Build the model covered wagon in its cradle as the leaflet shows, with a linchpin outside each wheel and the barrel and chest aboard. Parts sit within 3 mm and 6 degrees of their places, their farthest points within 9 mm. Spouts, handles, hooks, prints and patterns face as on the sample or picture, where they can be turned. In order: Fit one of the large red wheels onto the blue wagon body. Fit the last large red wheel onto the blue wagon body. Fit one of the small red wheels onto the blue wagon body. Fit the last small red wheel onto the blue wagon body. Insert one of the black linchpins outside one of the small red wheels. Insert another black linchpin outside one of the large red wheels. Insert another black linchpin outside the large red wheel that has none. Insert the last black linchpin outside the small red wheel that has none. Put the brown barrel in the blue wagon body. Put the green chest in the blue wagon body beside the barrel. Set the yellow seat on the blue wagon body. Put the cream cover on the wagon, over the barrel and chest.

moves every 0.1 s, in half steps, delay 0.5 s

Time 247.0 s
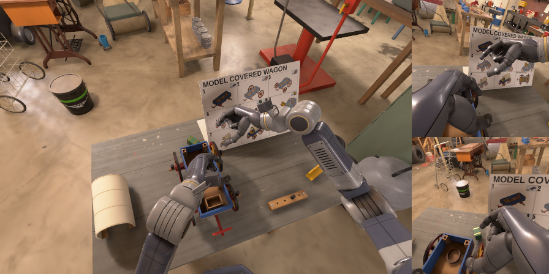C554 R516626348436574479470501595041t515508624i515585625m506544574r490540566l478539560e608631291 L520629316572565526533501406025t515480624i515426625m507456574r490460566l479461559e461657236

L585556494501512499500
L579562497500512500500
L575566499500512500500
L571570500500512500500
L565570500500512500500
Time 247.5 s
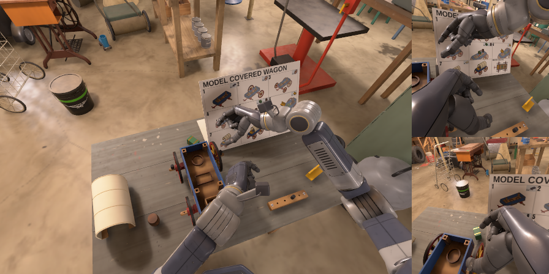C554 R516626348436574479470501595041t515508624i515585625m506544574r490540566l478539560e608631291 L547638313575565516521500402025t515480624i515426625m507456574r490460566l479461559e467657241

L551560503501508499500
L535548501501504499500
L517526500
L503506500
hold
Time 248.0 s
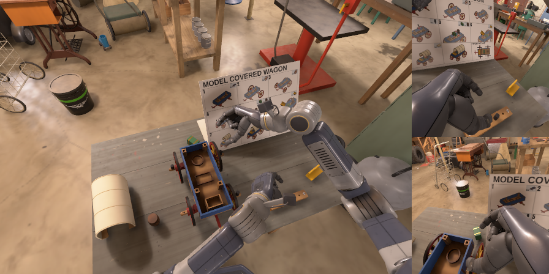C554 R516626348436574479470501595041t515508624i515585625m506544574r490540566l478539560e608631291 L568657312576565507509500400025t515480624i515426625m507456574r490460566l479461559e472657242

hold
L499500499
hold
L504506499t500496501i500505500e497496508
L513520499499502499500
L517528500t500496500i500505500
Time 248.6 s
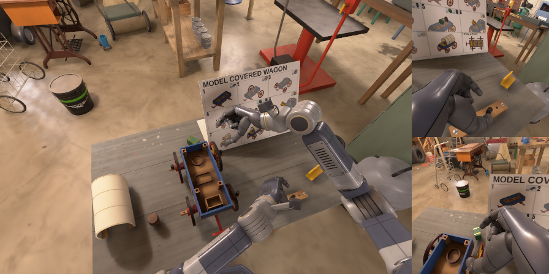C554 R516626348436574479470501595041t515508624i515585625m506544574r490540566l478539560e608631291 L573664313576564506507500400025t515480624i515426625m507456574r490460566l479461559e473657242

L521528499t500495500i500505500
L518524499t500495500i500505500
L514518500t500496500i500505500
L507512499t500495500i500505500
L503504497t499495500i500505500
Lt500495500i501506500
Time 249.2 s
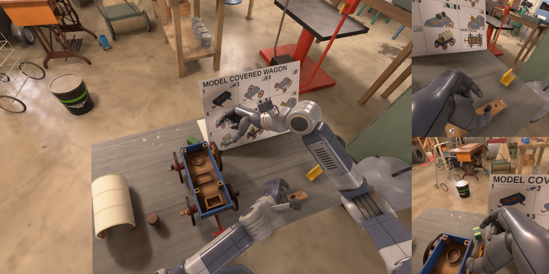C554 R516626348436574479470501595041t515508624i515585625m506544574r490540566l478539560e608631291 L576669313577564504506499400018t515476625i515431625m507456574r490460566l479461559e474657243

Lt500495500i501506500
Lt500495500i501506500
Lt500499499i500502499
Lt501490496i502510496m500500499r500500499l500500499
Lt502480492i503519491m500500497r500500497l501500498
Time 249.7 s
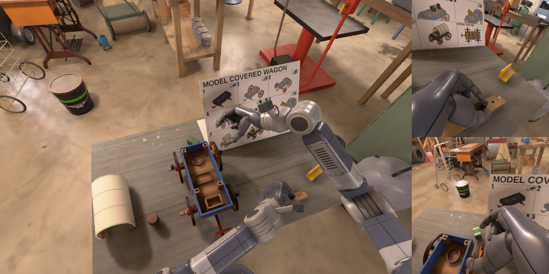C554 R516626348436574479470501595041t515508624i515585625m506544574r490540566l478539560e608631291 L579673313577564504506499400006t515469625i515439626m507456574r490460566l479461559e475657244

Lt503474490i505524489l501499497
Li505523489m500500497r500500497
Lm500500497r500500497l501500498
Lt503476490m500500497r500500497l500500498
Lm500500497r500500497l500500498
